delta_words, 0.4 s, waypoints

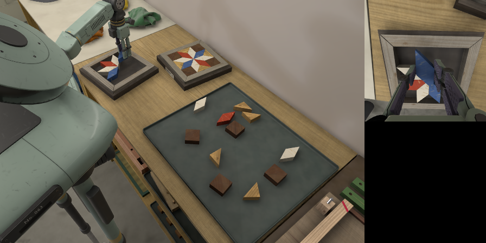R -284 791 1119, 0 100 0, 73 0 -68, 38. Base. Camera 882, 0 76 65, 100 1 0

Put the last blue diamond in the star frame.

R left 5 down 11 away 3 cw 1 close 37 B500500500
